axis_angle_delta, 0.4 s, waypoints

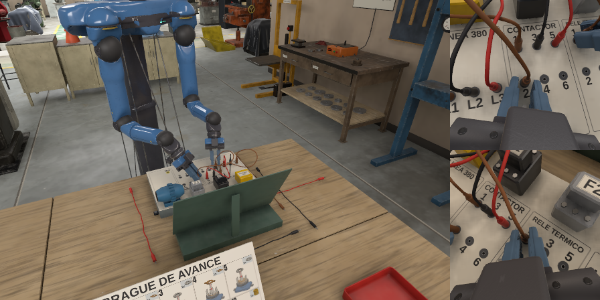R 518 -139 68, 61 23 -76, 37 -93 0, 14. L 501 -2 65, 46 -43 -78, -69 -73 0, 21. Base. Camera 1349 -820 846, -59 62 -51, 73 68 -2

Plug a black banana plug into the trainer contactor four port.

right position: -0.2 -0.1 0.4; rotation: -0.43 0.90 0.00 0.6; gripper: 2.1
left position: -0.2 0.1 0.5; rotation: 0.85 0.52 -0.01 0.6
base: 0.0 0.0 0.0
